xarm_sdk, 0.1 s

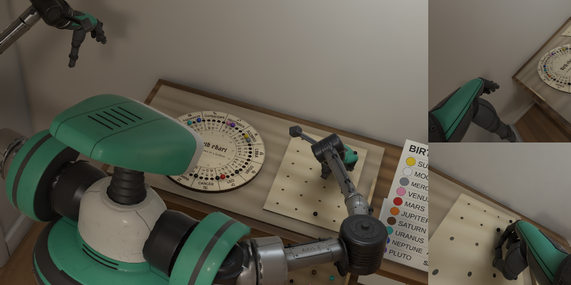R 647 -229 21, 1 1 -100, 99 -10 0, 1, tips 17 34 106, 19 56 108, 7 44 69, -10 40 61, -21 40 55. L 432 397 286, 0 1 -100, -100 0 0, 96, tips 15 12 123, 21 -106 124, 4 -106 125, -13 -107 122, -28 -104 102. Base. Camera -614 -561 1414, 61 33 -72, 53 -85 5
right.set_servo_cartesian([646.9, -228.8, 20.8, 179.8, -0.9, 84.2])
right.set_gripper_position(8)
right.move_thumb(17.5, 34.0, 106.4)
right.move_index(18.8, 55.9, 107.9)
right.move_middle(6.6, 43.9, 68.7)
right.move_ring(-9.6, 40.3, 60.8)
right.move_little(-21.0, 40.3, 55.0)
left.set_servo_cartesian([431.6, 397.2, 286.2, -180.0, 0.4, -90.1])
left.set_gripper_position(850)
left.move_thumb(15.1, 12.0, 123.1)
left.move_index(21.1, -105.7, 124.2)
left.move_middle(4.0, -106.2, 125.3)
left.move_ring(-12.5, -106.9, 121.6)
left.move_little(-28.1, -104.4, 102.2)
base.move(0.0, 0.0, 0.0)

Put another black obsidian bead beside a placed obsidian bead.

right.set_servo_cartesian([642.3, -218.7, 39.1, 179.8, -0.9, 83.9])
right.set_gripper_position(5)
right.move_thumb(18.5, 36.9, 104.4)
right.move_index(19.6, 53.0, 106.7)
right.move_middle(6.5, 43.9, 67.2)
right.move_ring(-9.7, 40.8, 60.2)
right.move_little(-20.6, 40.4, 54.9)
left.set_servo_cartesian([431.4, 397.2, 286.3, -180.0, 0.4, -90.1])
base.move(0.1, -0.2, 0.0)
